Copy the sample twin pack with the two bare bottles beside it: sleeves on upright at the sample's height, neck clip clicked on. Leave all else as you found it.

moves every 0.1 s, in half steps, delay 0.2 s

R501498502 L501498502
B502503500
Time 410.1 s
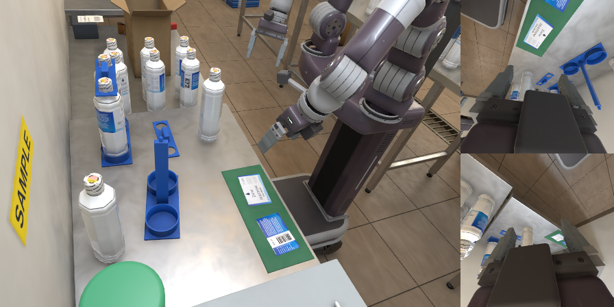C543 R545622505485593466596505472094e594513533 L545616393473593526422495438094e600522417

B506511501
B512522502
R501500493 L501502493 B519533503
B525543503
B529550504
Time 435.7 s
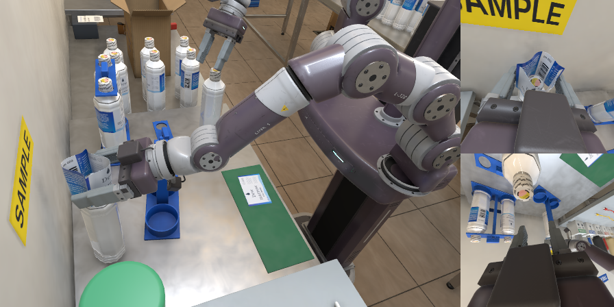C543 R502597443467582454581499441059e582512465 L449609343407534486485500599080e556546363

R530502548510528493500 L503512501
R515502522505512497500 L503508501
R504500505 L502506499
L500506500500500500490
L502504499500500500490
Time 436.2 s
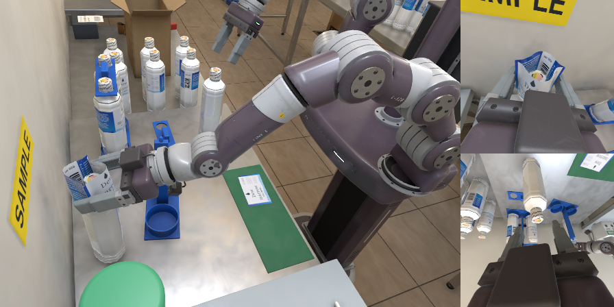C543 R509598455462587469563500423060e590512464 L449613343407534486485500599080e555549363

L503504501
L503504501
L503506501
L502508499
L502508499500500500503
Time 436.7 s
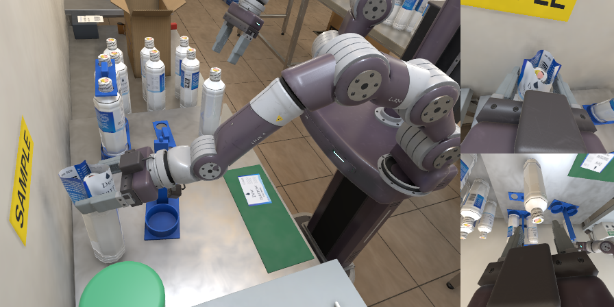C543 R509598455462588470563500423060e590512464 L449614343407534486485500599070e555549363

L502508499
L503508501500500500497
L503508501
L503506501
L502504499500500500509
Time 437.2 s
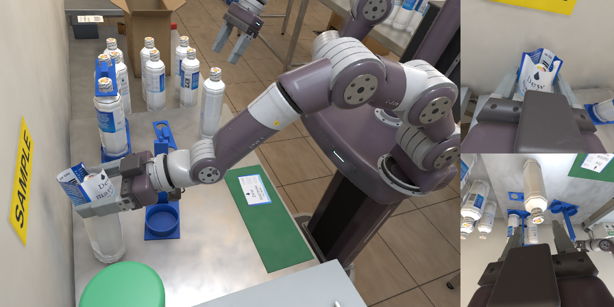C543 R509598455462588470563500423060e590512464 L449617343407534486485500599073e554551363

hold
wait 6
R503498501
hold
hold
R495516494 L503498501501500502522
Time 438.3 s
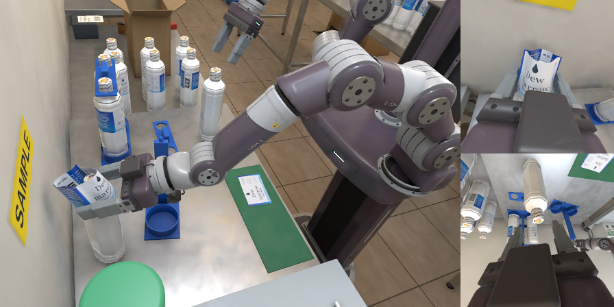C543 R509598455462588470563500423060e590512464 L449618343407534486485500599072e553552362

R488534488e462498505
R484540485e452494507 L502498499500500500500e497502499
R487536486 L504496500
R490532489 L529490504
R491528491500500500490 L553482508501500502497
R496516495 L563472507500500509500
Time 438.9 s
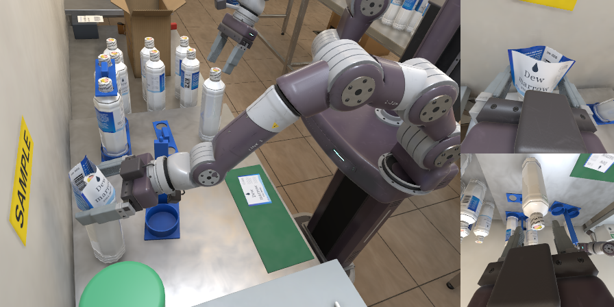C543 R506605452463588470564500423060e582511465 L449618343407534486485500599094e553551362

R501504497500500500468 L563466507496500515485
R502498499 L549446505495500522500
L533424504496500529464
L507410501497500530500
L483410497495500531487
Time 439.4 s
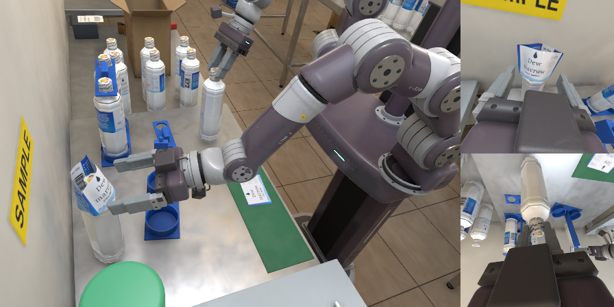C543 R505609451463588470564500423030e578512466 L464608345404522485485500599064e563541364

L454436493497500526500
R502496499 L435466489498500519489
R502484499 L426486489
R502468499 L429494490
R504446498499500503500 L457496494
